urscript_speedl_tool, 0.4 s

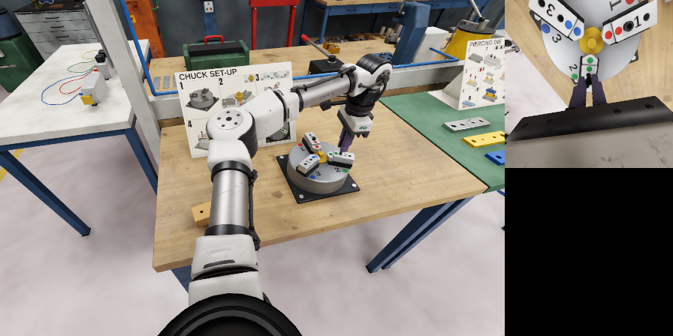R 277 437 516, 0 100 0, -5 0 100, 12. Base. Head -14 46. Camera 578, 0 72 70, 100 0 0

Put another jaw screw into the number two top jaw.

speedl(in_tool([0.000, -0.001, 0.025, -0.02, 0.00, 0.00]), a=5)
rq_move(255)
set_base([0.000, 0.000, 0.000])
set_head([0.00, 0.00])
